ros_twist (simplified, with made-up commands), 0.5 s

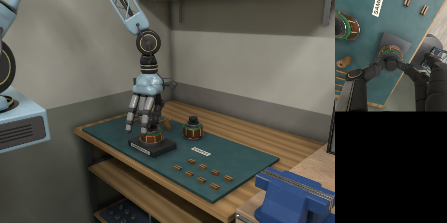R 564 14 120, -1 -1 -100, -93 -38 1, 27, tips 0 -27 175, 30 94 176, 0 24 177, -30 98 175. Camera -25 -826 497, 59 74 -32, 78 -63 -3

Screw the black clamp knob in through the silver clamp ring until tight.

twist: {linear: {x: 0.000, y: 0.000, z: 0.000}, angular: {x: 0.00, y: 0.00, z: 0.00}}
gripper: {position: 0.031}
thumb: {thumb_x: 0.000, thumb_y: -0.055, thumb_z: 0.021}
index: {index_x: 0.000, index_y: 0.000, index_z: 0.000}
middle: {middle_x: 0.000, middle_y: 0.080, middle_z: 0.037}
ring: {ring_x: 0.000, ring_y: 0.000, ring_z: 0.000}
